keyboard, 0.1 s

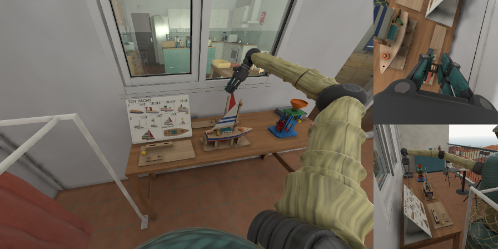R 295 335 836, -46 88 -8, -18 0 98, 20. Camera 620, -1 61 80, 100 1 0

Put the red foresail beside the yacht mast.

> a1 r14 s19 x20
